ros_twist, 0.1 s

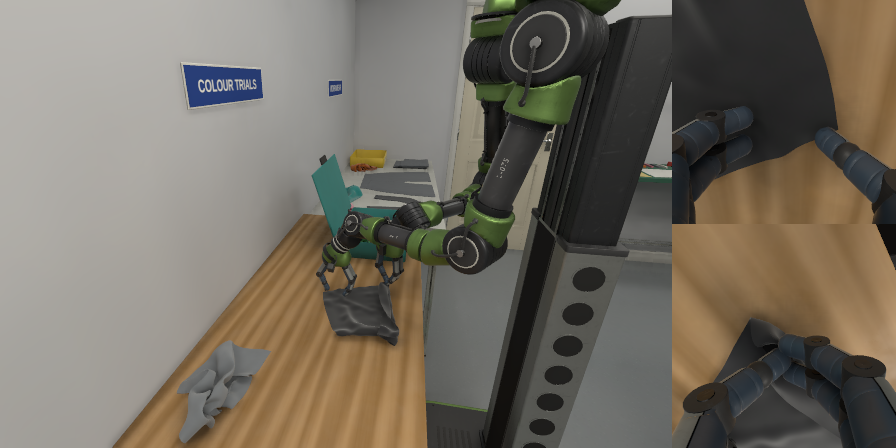R 323 -90 908, 0 0 -100, -86 51 0, 0, tips 0 -4 146, 12 5 146, -12 5 147. L 479 -38 886, 0 -1 -100, 99 -12 0, 45, tips 0 32 145, 12 -31 147, -12 -31 147. Base. Camera 290 879 1494, 19 -90 -38, -98 -20 0

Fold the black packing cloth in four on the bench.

right_twist: {linear: {x: 0.000, y: 0.000, z: 0.000}, angular: {x: 0.00, y: 0.00, z: 0.00}}
right_gripper: {position: 0.000}
right_thumb: {thumb_x: 0.000, thumb_y: 0.000, thumb_z: 0.000}
right_index: {index_x: 0.000, index_y: 0.000, index_z: 0.000}
right_middle: {middle_x: 0.000, middle_y: 0.000, middle_z: 0.000}
left_twist: {linear: {x: 0.008, y: -0.012, z: -0.031}, angular: {x: 0.00, y: 0.00, z: 0.00}}
left_gripper: {position: 0.046}
left_thumb: {thumb_x: 0.000, thumb_y: 0.000, thumb_z: 0.000}
left_index: {index_x: 0.000, index_y: 0.000, index_z: 0.000}
left_middle: {middle_x: 0.000, middle_y: 0.000, middle_z: 0.000}
cmd_vel: {linear: {x: 0.000, y: 0.000}, angular: {z: 0.00}}
